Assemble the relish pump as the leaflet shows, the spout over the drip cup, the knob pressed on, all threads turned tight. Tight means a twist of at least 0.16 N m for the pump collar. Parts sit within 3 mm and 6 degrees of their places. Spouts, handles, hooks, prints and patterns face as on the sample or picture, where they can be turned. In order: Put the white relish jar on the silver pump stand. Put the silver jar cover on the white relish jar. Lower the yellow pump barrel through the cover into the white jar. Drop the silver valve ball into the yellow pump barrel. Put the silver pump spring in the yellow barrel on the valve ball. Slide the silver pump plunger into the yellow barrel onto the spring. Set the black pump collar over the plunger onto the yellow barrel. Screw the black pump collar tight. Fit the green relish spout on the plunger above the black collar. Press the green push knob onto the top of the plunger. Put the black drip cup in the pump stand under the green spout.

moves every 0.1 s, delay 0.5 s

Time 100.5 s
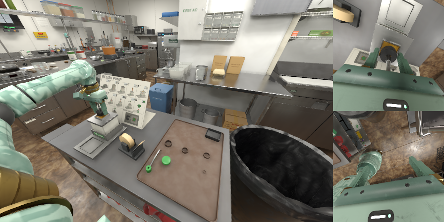C534 R631554224500600500586500448110e597489161 L413588367501600500401501511052e386544300 E531534

L499500499500445499500
L500499500500445499500
L500500500499444500500
L500500500499445500500
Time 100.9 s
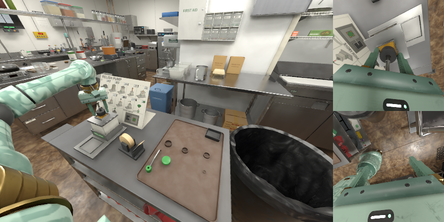C534 R631554224500600500586500448110e597489161 L413588367500600500423500436052e386544301 E531534

L500500500500444499500
L500499499500444499500
L500499499500445500500
L500500500499445500500
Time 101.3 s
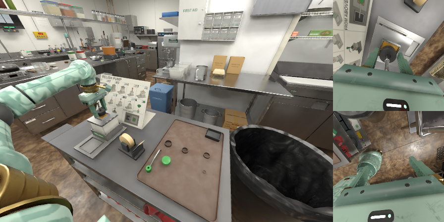C534 R631554224500600500586500448110e597489161 L413588367500600500483501402052e386544300 E531534

L500500500499445499500
L500499500500445499500
L499499499500445500500
L499500499500445500500
